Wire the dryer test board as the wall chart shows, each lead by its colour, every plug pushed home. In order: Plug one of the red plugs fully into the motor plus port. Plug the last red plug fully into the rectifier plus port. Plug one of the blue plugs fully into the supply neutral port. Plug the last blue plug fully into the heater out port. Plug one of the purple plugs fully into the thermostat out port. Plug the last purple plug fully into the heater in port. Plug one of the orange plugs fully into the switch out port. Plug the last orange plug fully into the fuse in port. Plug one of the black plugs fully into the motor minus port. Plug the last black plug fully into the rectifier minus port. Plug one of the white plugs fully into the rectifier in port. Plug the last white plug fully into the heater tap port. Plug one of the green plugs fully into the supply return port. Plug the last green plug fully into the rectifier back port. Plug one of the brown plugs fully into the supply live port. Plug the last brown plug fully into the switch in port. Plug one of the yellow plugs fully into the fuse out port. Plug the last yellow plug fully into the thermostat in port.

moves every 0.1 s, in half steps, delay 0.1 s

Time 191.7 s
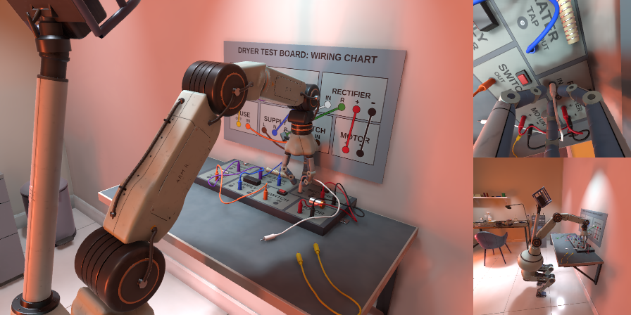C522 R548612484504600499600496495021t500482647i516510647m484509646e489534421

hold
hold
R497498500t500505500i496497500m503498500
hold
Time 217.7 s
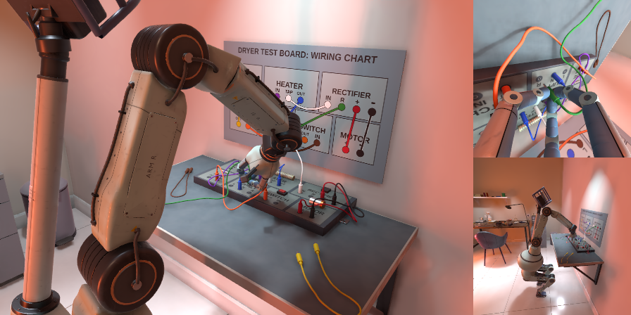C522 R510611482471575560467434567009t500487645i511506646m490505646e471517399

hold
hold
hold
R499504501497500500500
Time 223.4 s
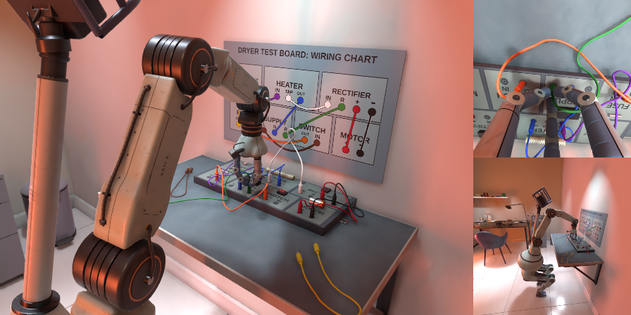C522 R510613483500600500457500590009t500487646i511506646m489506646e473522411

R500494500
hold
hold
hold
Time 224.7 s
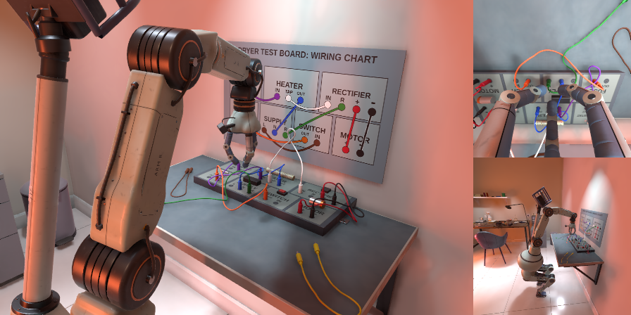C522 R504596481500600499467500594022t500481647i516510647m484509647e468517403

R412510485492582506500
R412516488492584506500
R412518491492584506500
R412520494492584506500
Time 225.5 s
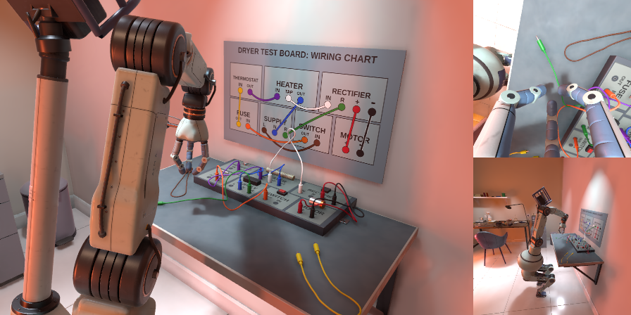C522 R463601476487599495582514555022t500481647i516510647m484509647e464515396

R426542496493574504500
R443544496496552504500
R466540498499526504500
R484526499
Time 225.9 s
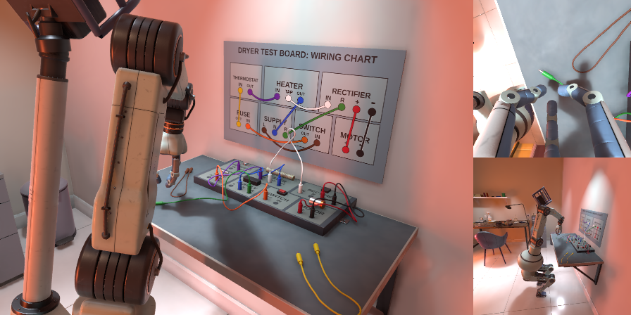C522 R448610475482598499598518507022t500481647i516510647m484509647e463514396

R493516502
R497508500500500500500
R500502500
hold
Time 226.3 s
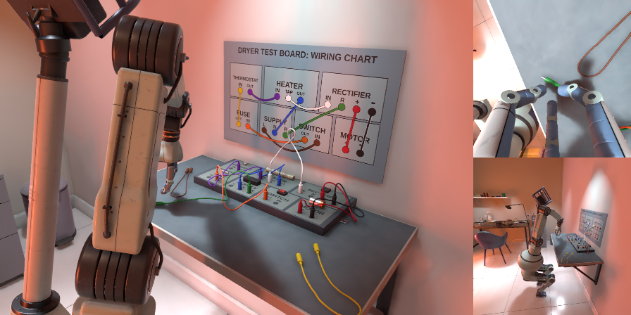C522 R445614475481598499598519503022t500481647i516510647m484509647e463515398

hold
R497506500500498500500t500503499i497498499m503498499
R496514499t500507498i492495497m507496497
R491526497500492500500t500503499i497498499m502499499
R489534497500488500500t500499501i501500501m499501501
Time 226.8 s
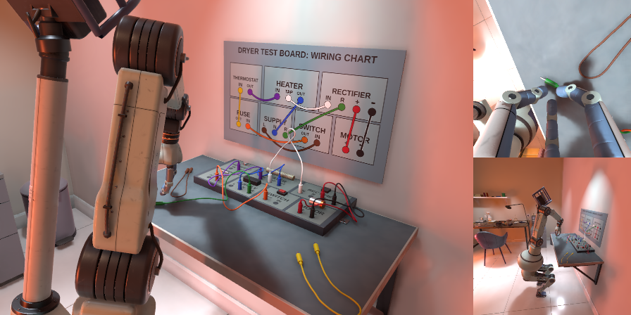C522 R445616475481598499598519505013t500485646i512507645m487507645e463515398

R493532499t500497501
R496528499
R499520499
R499514499
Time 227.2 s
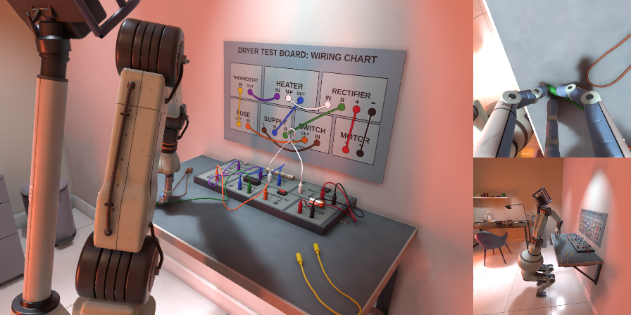C522 R443623475481598498598519509018t500483647i515508647m485509647e463516402

R500512500
R500510500
R497506500
R496506502500498503500
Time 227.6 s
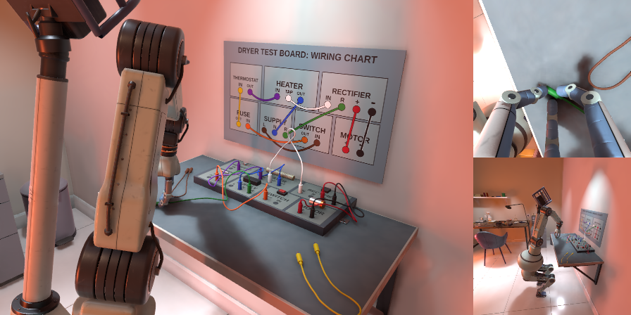C522 R443625474481598498598519509018t500483646i515508647m485509647e463516403

R497506500499498504500
R497506500497500506500t500499501
R497506500500500506500
R499504499500500506500
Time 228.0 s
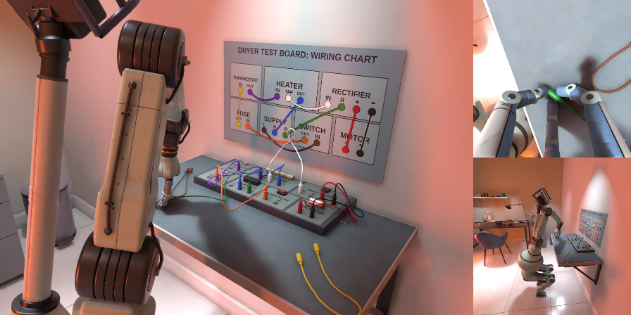C522 R442625475477597497597523509018t500484646i515508647m485509647e463517404

R499504499
R500504500499500501500t500498501i495497500m504497500
R500504500499500504500
R500506500499500507500t500499501i495497500m505497500
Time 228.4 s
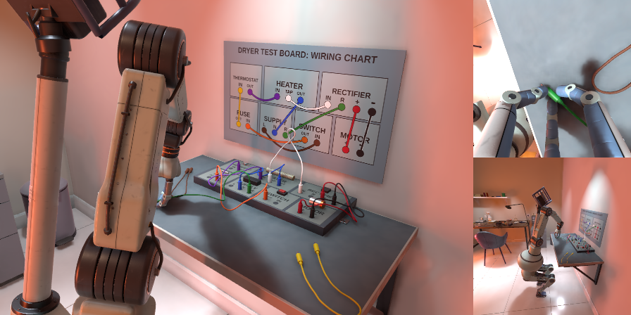C522 R442625474475597497596526509017t500484646i514508647m485508647e463517404

R499506499497500511500i499500499m505497499
R496506499498500514500t500503499i495498498m504499498
Rt500506497i491495495m508496495
Rt500507497i490494495m509496495
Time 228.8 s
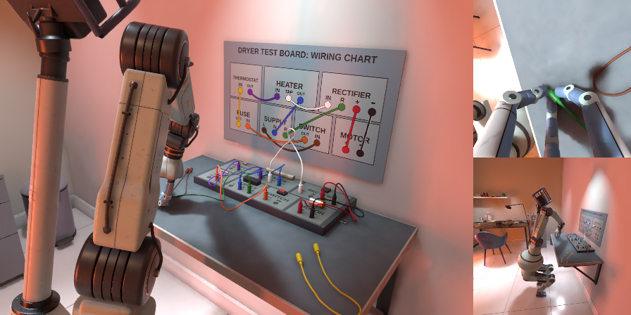C522 R442625475466594497594534509013t500484646i512507647m488506647e464517405

Rt500507497i489494494m510495494
Ri488494494m511495494
hold
R499500499
R499492499
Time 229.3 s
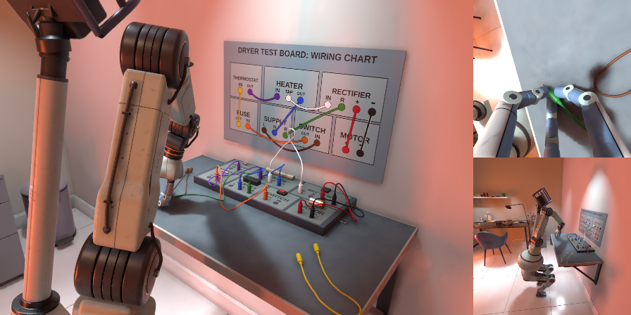C522 R441625475466594497594534509010t500485646i511506646m489506646e464517405

R500474500
R506454500
R518426501501500496500m512496494
R534406502501498490500
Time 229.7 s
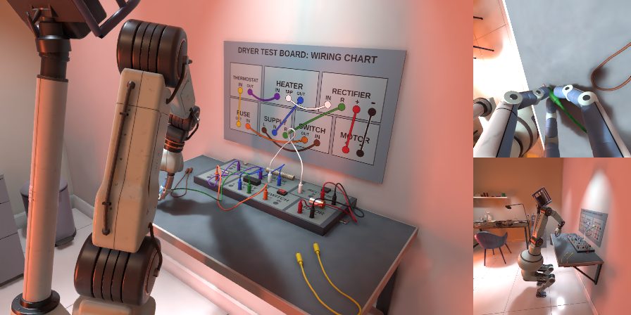C522 R442620474466594496594534509009t500487645i511505646m489505646e464516402

R552402503502498483500
R568406507504498476500
R579414509505496472500m512497494
R588422512505496472500
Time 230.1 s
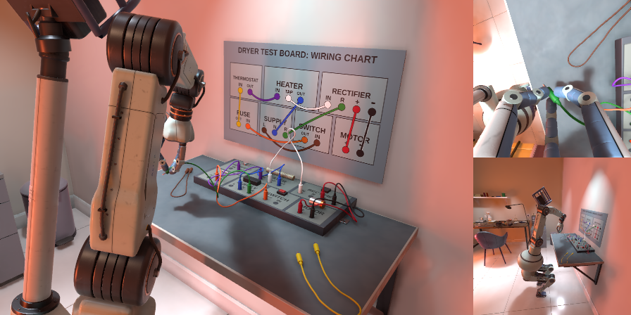C522 R453599475478597498597522511009t500487645i511505646m489505646e463514393

R594428512505496472500
R594434512502496472500
R592438513502496472500i488496494
R588448512503498473500
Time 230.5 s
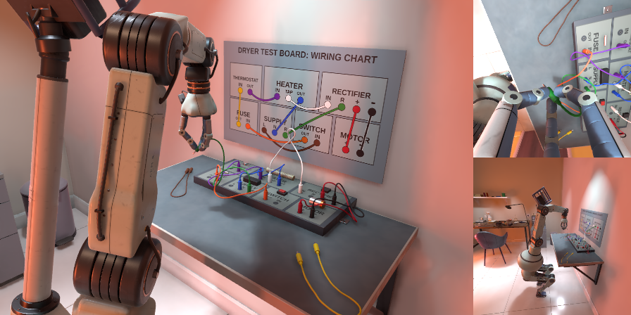C522 R476581478501600502599499514009t500487645i511505646m489505646e463513391

R579460509505498477500
R571474507502496480500
R567492505501498482500
R568508504504498482500i487496494
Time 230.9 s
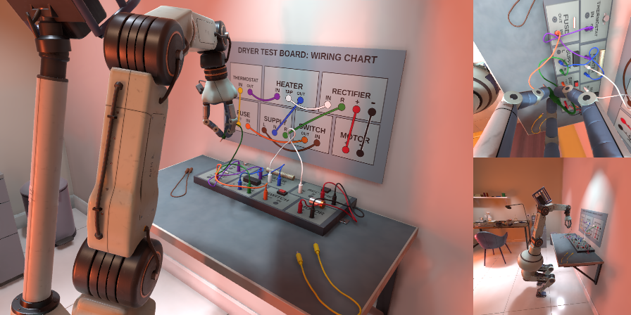C522 R494573480517599504597483516009t500487645i511505646m489505646e463514392

R575526499505496480500
R585538495504496476500m513497494
R596548494503498473500
R600554496505498472500
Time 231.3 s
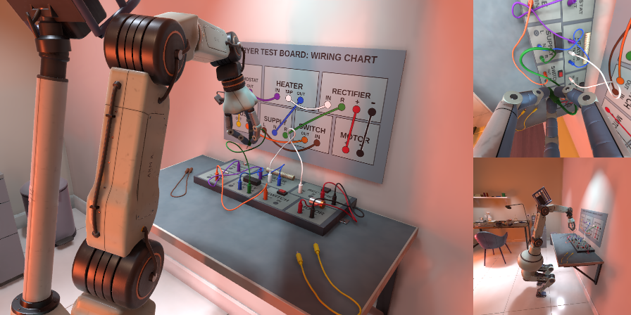C522 R512579479532595508593467517009t500487645i511506647m489506646e463514393

R603556496505496472500
R605554494505496472500
R607552494506496470500t500503498
R603552496505496472500m513497493
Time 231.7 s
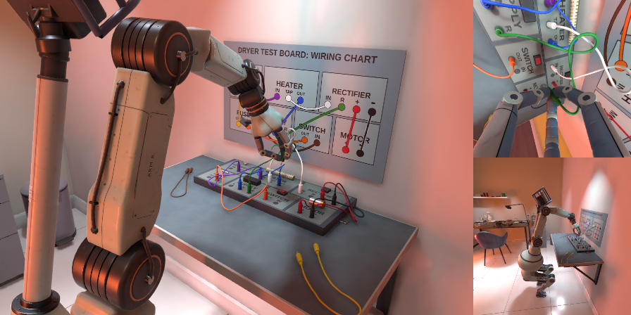C522 R535591478550586511584449518009t500487645i511506647m489506646e465515396

R588564498504496476500
R566576500504496482500t500503499
R538570500504498487500i487496494m512497494
R513556501
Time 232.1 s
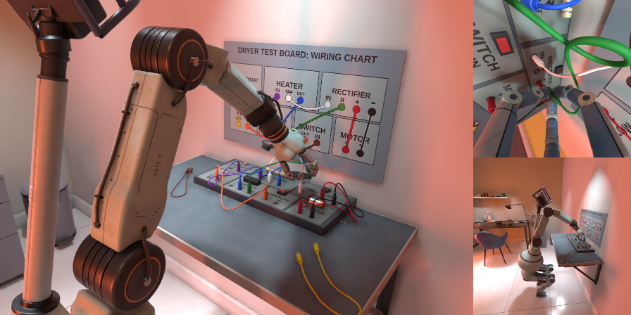C522 R553605478563577515574436518009t500487645i511506647m489506646e470518403

R503536500
R500520500m513498494
Ri487497493
hold
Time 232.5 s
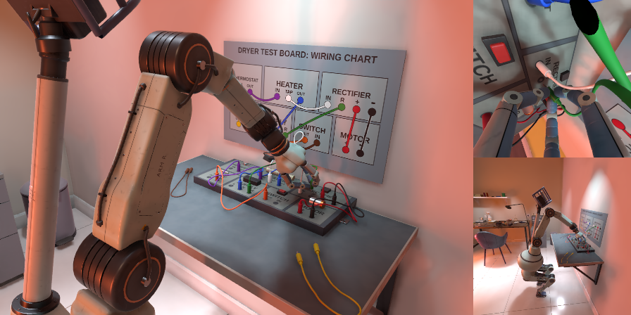C522 R554612478564575515573434518009t500487645i511506647m489506646e473520406

R500500500t500502499
hold
hold
R499506501501500499500
R497510503501500496500
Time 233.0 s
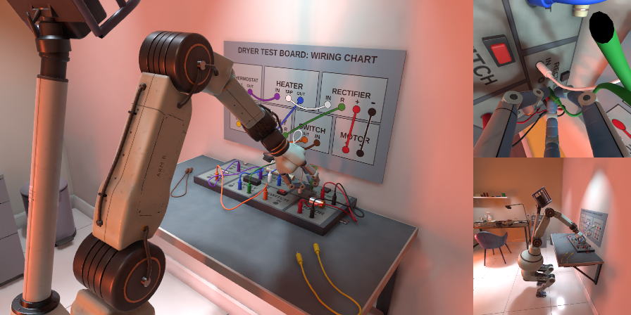C522 R554612478564575516573434518009t500487645i511506646m489506646e473520406

R497512503503500494500
R499512501503500494500t500505498i488494494m511494494
R503512497
R507510496
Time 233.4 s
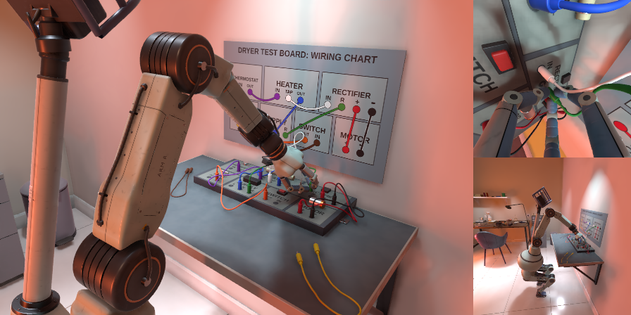C522 R554614479567573517571431516009t500487645i511506646m489506646e473520407

R507508498
R501508501
R499510501
R499512501
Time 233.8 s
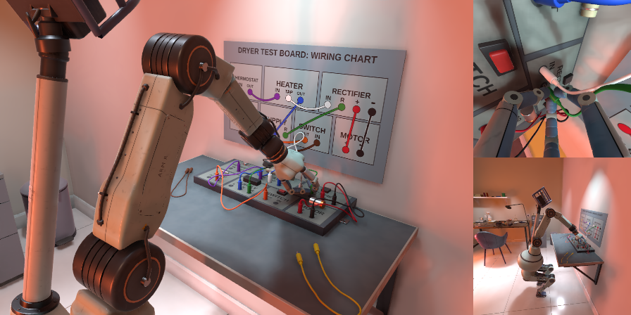C522 R554616478567573517571431516009t500488645i511505646m489505646e474521408

R501514501
R501512501
hold
hold
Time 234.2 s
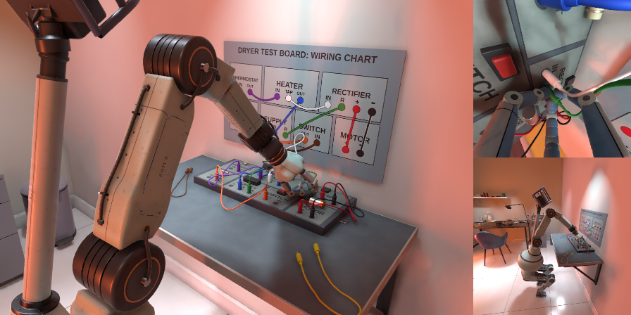C522 R554617478567572517571431516008t500488644i511506647m489506646e474521409

hold
R500506500t500503499i489494494m510495495
R500504500t500499500i496497497m504498497
R501504499497498503500t500494502i503501500m497502500
